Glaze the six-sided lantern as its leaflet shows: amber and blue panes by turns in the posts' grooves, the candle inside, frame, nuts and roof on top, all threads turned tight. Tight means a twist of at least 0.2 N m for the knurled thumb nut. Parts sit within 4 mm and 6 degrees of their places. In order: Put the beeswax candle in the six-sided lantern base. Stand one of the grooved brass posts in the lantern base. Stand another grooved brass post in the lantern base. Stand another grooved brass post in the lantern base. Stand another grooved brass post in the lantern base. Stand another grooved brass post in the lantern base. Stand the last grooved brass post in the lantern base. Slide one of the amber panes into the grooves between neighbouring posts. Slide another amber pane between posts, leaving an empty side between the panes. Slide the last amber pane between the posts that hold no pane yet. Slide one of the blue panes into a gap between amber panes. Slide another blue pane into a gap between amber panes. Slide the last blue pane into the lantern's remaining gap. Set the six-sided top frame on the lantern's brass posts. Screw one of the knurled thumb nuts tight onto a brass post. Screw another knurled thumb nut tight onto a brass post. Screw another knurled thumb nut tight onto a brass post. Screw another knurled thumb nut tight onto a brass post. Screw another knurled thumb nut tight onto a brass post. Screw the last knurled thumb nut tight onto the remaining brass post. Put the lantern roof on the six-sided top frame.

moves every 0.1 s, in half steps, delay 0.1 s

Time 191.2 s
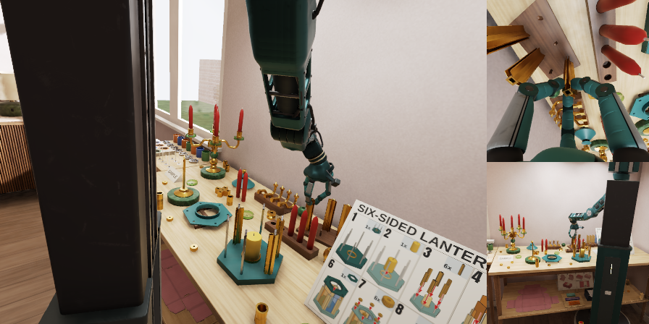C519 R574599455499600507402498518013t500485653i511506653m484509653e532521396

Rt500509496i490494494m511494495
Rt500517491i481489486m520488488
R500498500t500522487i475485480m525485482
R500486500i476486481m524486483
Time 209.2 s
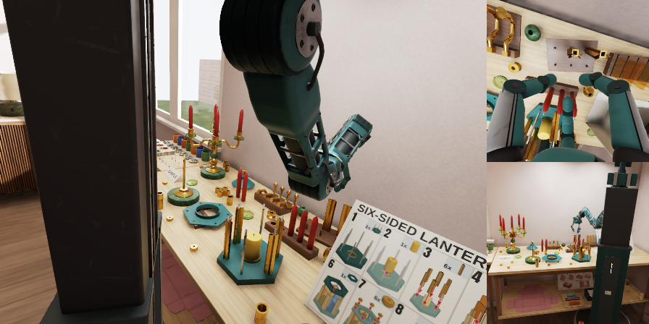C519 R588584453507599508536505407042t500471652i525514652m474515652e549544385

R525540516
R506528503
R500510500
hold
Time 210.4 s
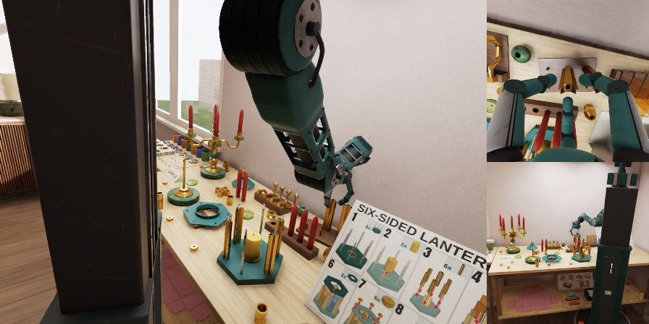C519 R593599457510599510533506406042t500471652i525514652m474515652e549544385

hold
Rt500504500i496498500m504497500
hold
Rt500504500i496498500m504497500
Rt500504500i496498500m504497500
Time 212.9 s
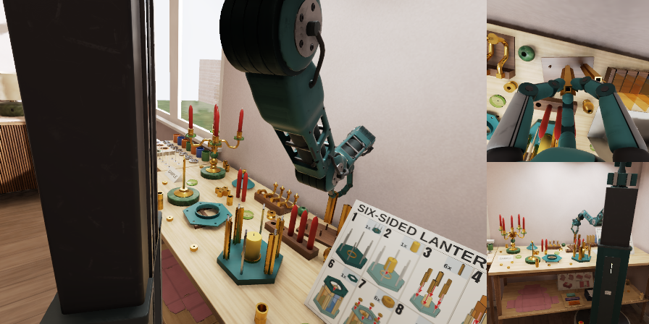C519 R593588457510599510533507406008t500487652i512507652m492505652e550543386

R500426498
R500438498500500502500
R500460500
hold
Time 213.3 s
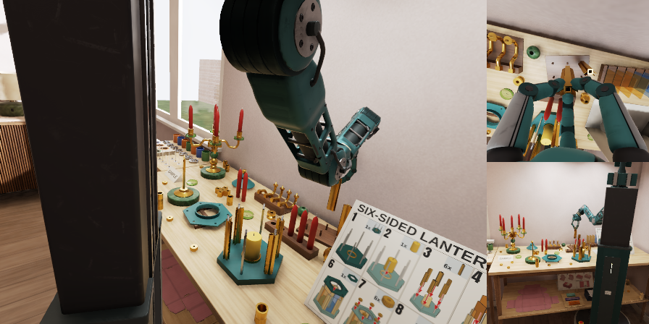C519 R593574456509599511533507406008t500487652i512507652m492505652e552540388

R500496500
hold
hold
B498500500
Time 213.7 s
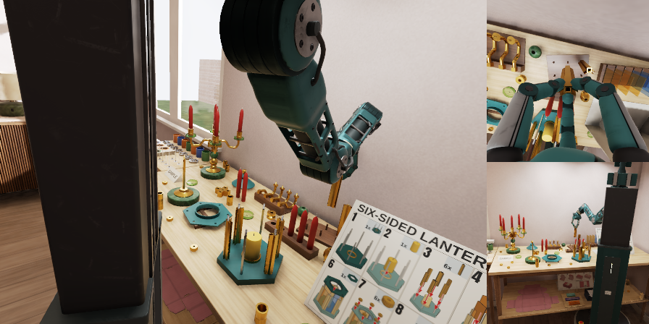C519 R593573457509599510533507406008t500487652i512507652m492505652e552540388

Ri475484482 B492500500
B483500500
B473500500
B464500500
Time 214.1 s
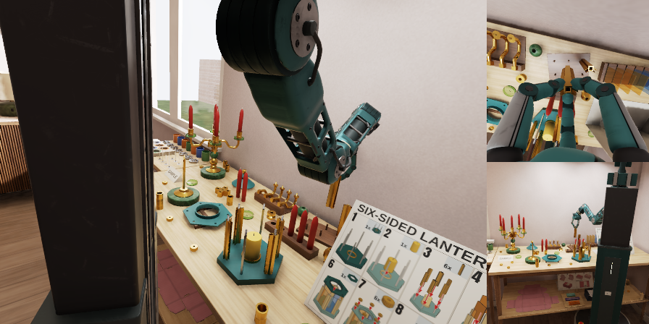C519 R589574456509599510533507406008t500487652i512507652m492505652e546540386

Ri475484482 B456500500
Ri475484482 B449500500
Ri475484482 B443500501
Ri475484482 B438500501
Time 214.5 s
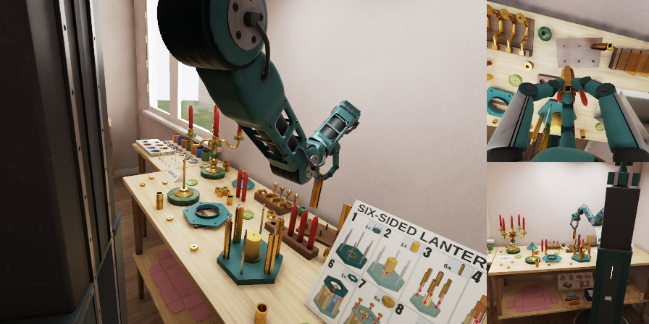C519 R569573451509599510533507406008t500487652i512507652m492505652e525540382

Ri475484482 B434500500
Ri475484482 B431500500
Ri475484482 B430500500
Ri475484482 B429500500
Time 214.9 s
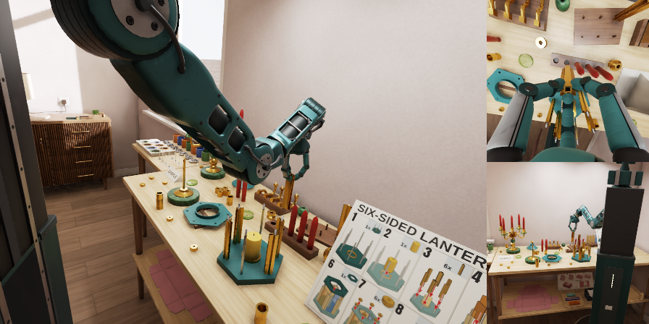C519 R541573445509599510533507406008t500487652i512507652m492505652e497540375

Ri475484482 B430500500
Ri475484482 B433500500
Ri475484482 B436500500
Ri475484482 B441500500
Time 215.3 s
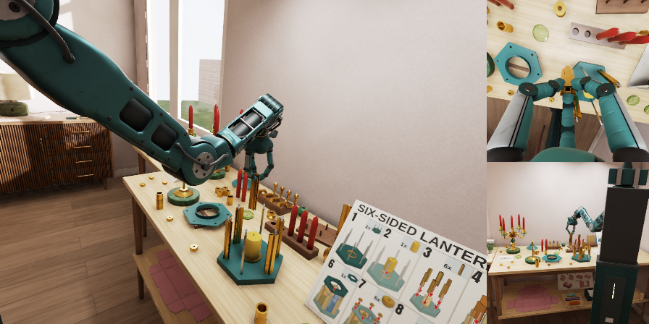C519 R512573438509599510533507406008t500487652i512507652m492505652e468540369

Ri475484482m524486482 B447500500
R502500500i475483482 B454500500
Ri475483482 B461500500
Ri475483482 B470500500
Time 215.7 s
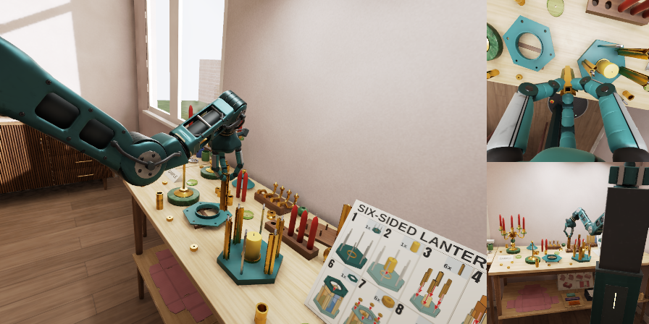C519 R491573433509599510533507406008t500487652i512507652m492505652e449540364

Ri475483482 B479500500
Ri475483482 B489500500
Ri475483482
Ri475483482
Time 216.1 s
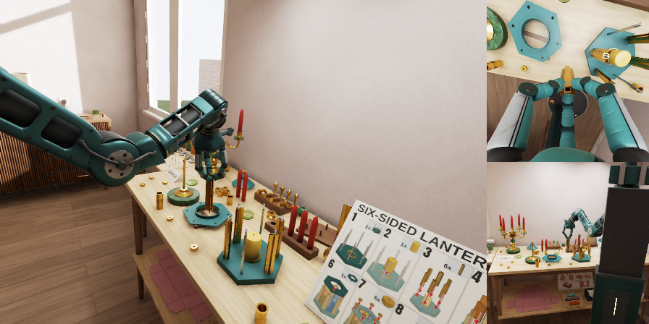C519 R483573431509599510533507406008t500487652i512507652m492505652e443540363

Ri475483481
Ri475483481
Ri475483481
Ri476483481
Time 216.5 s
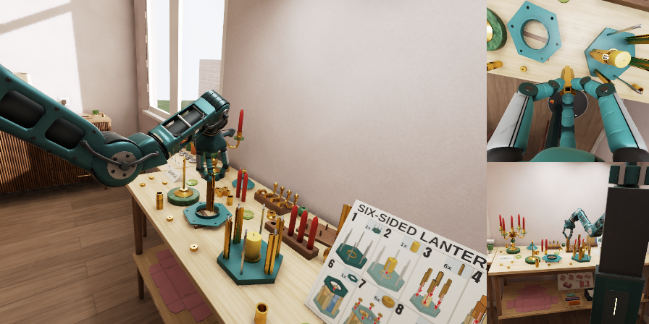C519 R484573432509599510533507406008t500487652i512507652m492505652e443540363

Ri476483481
Ri476483481
Ri476483482
Rt501521488i476483482
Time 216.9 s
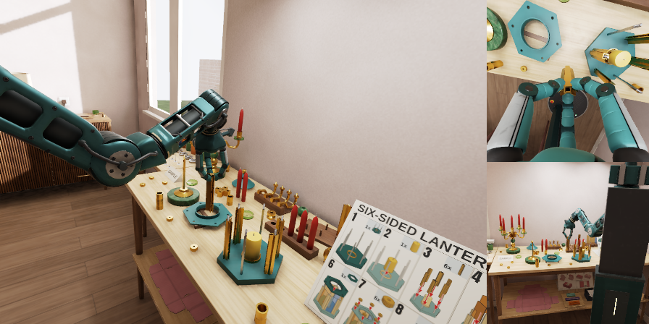C519 R484573432509599510533507406007t500487652i512507652m492505652e443540363

Rt501521488i476483482
R498502500t501521488i476483482
R500506500t501521488i476483482e500506500
Rt501521488i476483482
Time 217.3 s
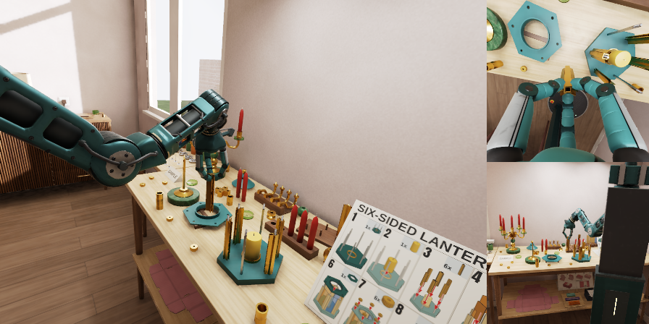C519 R484574432509599510533507406007t500487652i512507652m492505652e443540363

Rt501521488i476483482
Rt501521488i476483482
Rt501521488i476483482
Rt501521488i476482481
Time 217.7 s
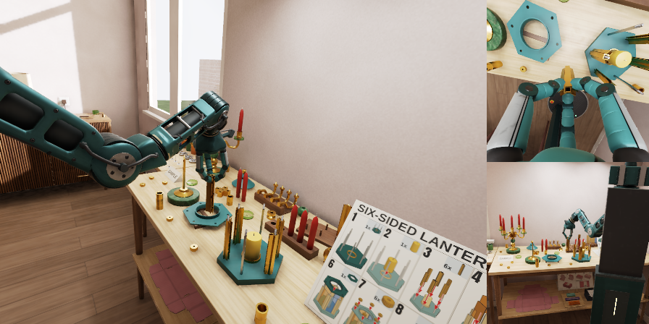C519 R484574432509599510533507406007t500487652i512507652m492505652e443540363

Rt501521488i476482481
R500494498498490500500t501521488i476482482
R502484498496474498500t501521488i476482482
R504470496496456496500t501521488i476482482
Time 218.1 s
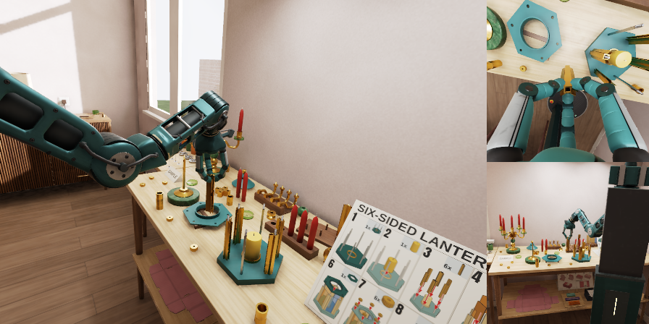C519 R484573432509599510538506408007t500487652i512507652m492505652e444539364

R507460495494440495500t501521488i476482481
R509458491492432495500t501521488i476482481
R511458487490430495500t501521488i476482481
R525458492495430489500t501521488i476482481
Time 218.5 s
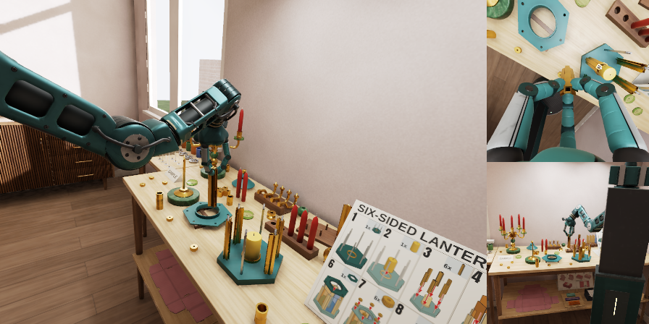C519 R486566430509599509574500433007t500487652i512507652m492505652e451528368

R543456508506432482500t501521488i476482481
R557462517510436475500t501521488i476482481
R563470518509438469500t501521488i476482481
R561480510503438466500t501521488i476482481
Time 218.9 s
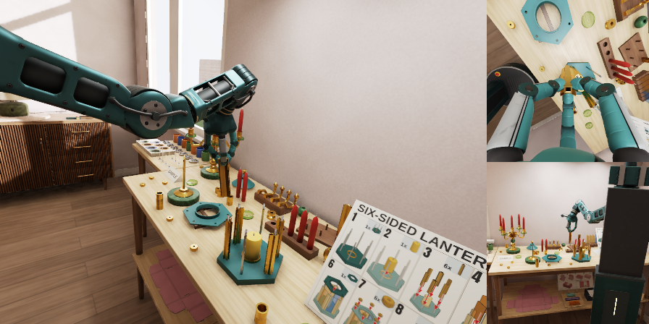C519 R496558432517597519596488475007t500487652i512507652m492505652e458512372

R558486499497436466500t501521488i476482481
R553486495493436465500t501521488i476482481
R549480493491436465500t501521488i476482481
R545476490489436465500t501521488i476482481
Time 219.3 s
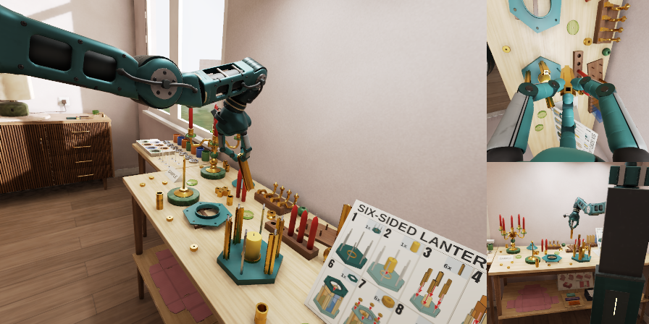C519 R508554432529591528591464521007t500487652i512507652m492505652e460500374

R541476488487438467500t501521488i476482481
R534490481483438470500t501521488i476482481m523486482
R525512472476436478500t501521488i476482481
R519520466472436481500t501521488i476482481
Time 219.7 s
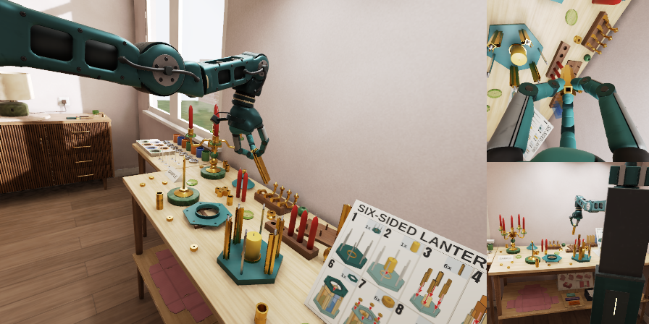C519 R517551429535587534561451562007t500487652i512507652m492505652e460499374

R519510466472438479500t501521488i476482481
R520502464470438479500t501521488i476482481
R516496459467438483500t501521488i476482481
R511492451463440486500t501521488i476482481
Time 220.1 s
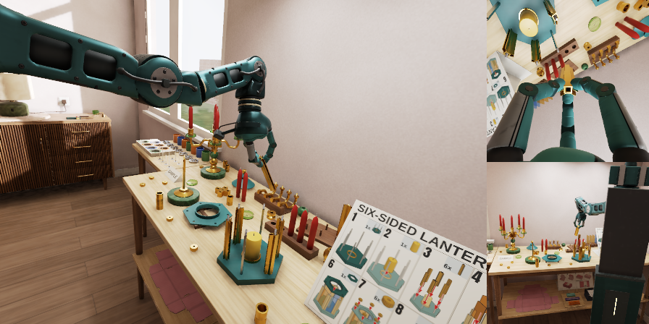C519 R521554421532590530518463591007t500487652i512507652m492505652e459506373

R505492442461440490500t501521488i476482481
R496496435460440496500t501521488i476481481
R485498428459442504500t501521488i476481481
R471504423461442510500t501521488i476481481
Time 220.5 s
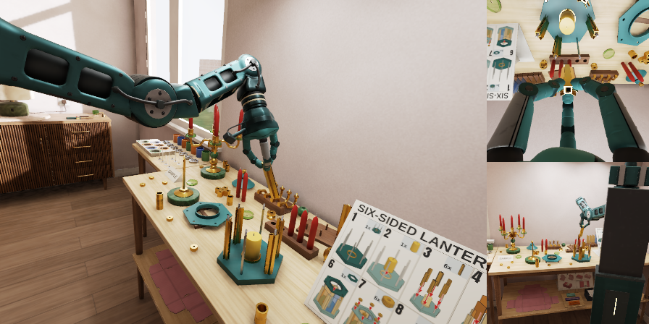C519 R521553408526595517474490596007t500487652i512507652m492505652e457517370

R463510424466442517500t501521488i476481481
R460520436476450520500t501521488i476481481
R464526456484462519500t501521488i476481481
R476522478491478513500t501521488i476481481
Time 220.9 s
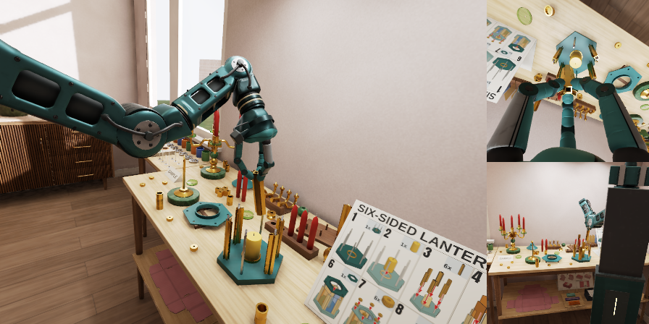C519 R513556393510599504440503580007t500487652i512507652m492505652e453530364

R491510491t501521488i476481481m523486483
Rt501521488i476481481
Rt501521488i476481481
Rt501521488i476481481
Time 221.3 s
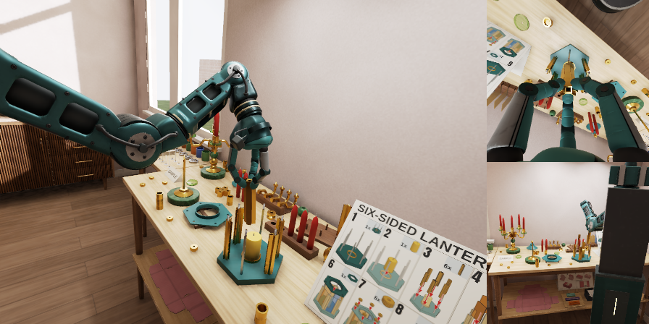C519 R511558391506600501435503576007t500487652i512507652m492505652e453531364

R500498502498502504500t501521488i476481481
R504498502493504507500t501521488i477481481
R506498503491506509500t501521488i477481481m523486483
R508498503489508511500t501521488i477481481m523486483
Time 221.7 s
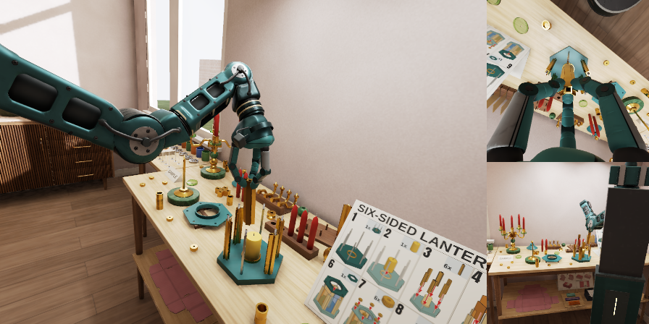C519 R512558391501600497436503577007t500487652i512507652m492505652e455526365

R508498503491508511500t501521488i477481481m523486483
R506498501493506507500t501521488i477481481m523486483
R502498498496502504500t501521488i477481481m523486483
Rt501521488i477481481m523486483
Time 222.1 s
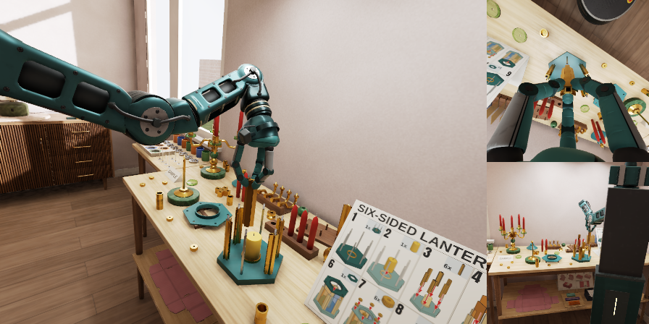C519 R513558391495600491439504579007t500487652i512507652m492505652e458519368

Rt501521488i477481481m523486483
Rt501521488i477481481m523486483
Rt501521488i477481481m523486483
R500504500t501521488i477481481m523486483
R500512500500500502500t501521488i477481481m522486483
